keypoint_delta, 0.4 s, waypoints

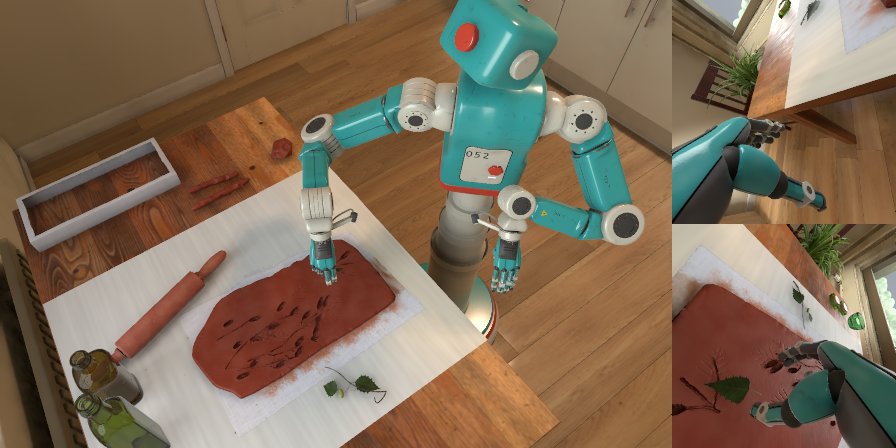R -66 885 537, -2 98 17, 9 17 -98, 47, tips 10 3 82, 16 59 83, 5 59 83, -6 27 43, -14 26 40. L 283 907 525, 0 100 0, 20 0 98, 63, tips 10 8 81, 14 -69 82, 3 -70 83, -8 -70 80, -19 -69 68. Camera 965, -5 80 59, 100 6 0

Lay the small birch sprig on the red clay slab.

R540470357519504496486500485t500497500i500503500m499503500r500500499l500500500 L500500500500500500500500500
